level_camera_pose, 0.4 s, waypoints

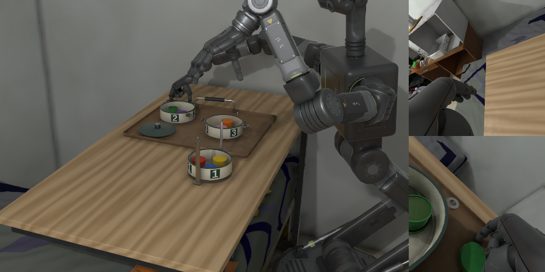R -102 814 2188, 0 100 0, -97 0 23, 40, tips 15 9 124, 15 84 125, 6 44 74, -10 40 66, -21 39 59. L 38 408 1293, 0 100 0, 100 0 8, 96, tips 15 12 123, 21 -106 124, 4 -106 125, -13 -107 122, -28 -104 102. Base. Camera 832, 0 41 91, 100 -1 0
R474703797500600500403500523040t500500500i500500500m500500500r500500500l500500500 L509602573500600500600500508096t500500500i500500500m500500500r500500500l500500500 B500500500

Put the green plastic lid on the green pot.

R475704797500600500403500522025t500511500i500488500r500500499
